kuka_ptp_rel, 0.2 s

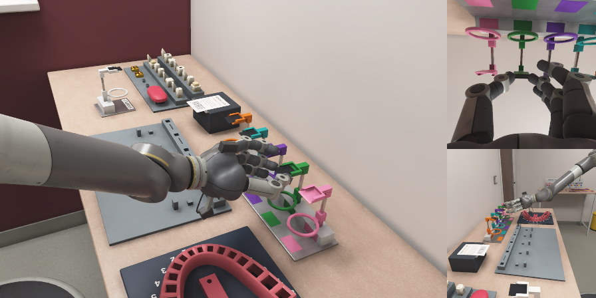R joints 50 87 54 103 -40 -30 -121, 773 102 1002, 79 53 -29, -56 83 1, 25, tips 0 -25 177, 30 39 178, 0 23 178, -30 39 178. Torso joints 927. Base. Camera 722 -516 1463, -8 83 -56, 99 12 4

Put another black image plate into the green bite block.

GRIP(61.7)
SET_thumb({thumb_x 0.0, thumb_y -22.3, thumb_z -0.3})
SET_middle({middle_x 0.0, middle_y 18.8, middle_z 2.9})
